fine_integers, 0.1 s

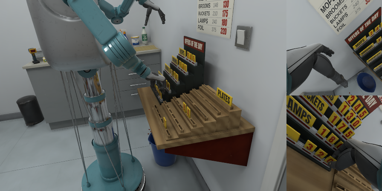R 368 -118 59, 11 0 -99, 99 -8 11, 6, tips 15 31 125, 16 62 126, 7 43 68. L 432 221 398, 0 0 -100, -100 0 0, 96, tips 15 12 123, 21 -106 124, 4 -106 125. Base. Camera 164 -1015 479, 11 90 -42, 98 -16 -9
36750,-11783,5884,22551,20739,1180,635,1521,3116,12451,1551,6172,12575,668,4330,6768,43233,22057,39782,22215,-22211,-6,9600,1523,1201,12309,2116,-10567,12423,411,-10621,12529,0,0,0

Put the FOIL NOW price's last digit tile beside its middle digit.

36731,-11924,7784,22546,20737,1181,1812,1522,2350,12447,1475,6999,12575,668,4330,7268,43238,22058,39782,22216,-22210,-6,9600,1524,1201,12309,2116,-10567,12424,411,-10621,12529,2,2,0
